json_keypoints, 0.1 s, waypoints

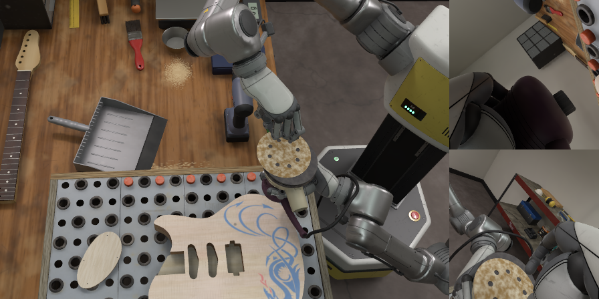R 560 -223 494, 4 19 -98, 13 97 20, 24, tips 15 23 122, 17 79 124, 7 47 80, -11 44 72. L 595 -193 352, 82 -58 1, 58 82 -1, 25, tips 14 -24 132, 25 -69 134, 6 -61 134, -10 -80 131. Camera 1065 -9 1342, -41 -27 -87, -65 76 7
{"right": {"points": [554.9, -245.9, 612.1, 557.3, -244.1, 490.1, 563.1, -201.6, 498.7], "thumb": [15.1, 22.7, 122.4], "index": [16.7, 78.5, 123.9], "middle": [6.5, 46.8, 80.2], "ring": [-10.6, 43.7, 71.6]}, "left": {"points": [497.2, -123.9, 350.4, 608.1, -174.8, 351.5, 582.0, -211.6, 351.8], "thumb": [14.4, -23.6, 131.6], "index": [25.2, -69.5, 133.9], "middle": [6.4, -60.5, 133.8], "ring": [-9.9, -80.2, 130.6]}}

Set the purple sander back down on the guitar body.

{"right": {"points": [548.5, -291.5, 600.0, 555.1, -259.1, 482.7, 560.4, -220.6, 501.6], "thumb": [14.9, 22.7, 122.4], "index": [16.5, 78.1, 123.7], "middle": [6.5, 46.8, 80.3]}, "left": {"points": [497.4, -124.0, 353.7, 604.3, -180.6, 353.5, 587.1, -205.2, 353.5], "thumb": [17.3, -58.6, 121.6], "index": [22.6, -48.1, 126.4], "middle": [5.4, -51.1, 129.9], "ring": [-10.9, -74.9, 130.2]}}
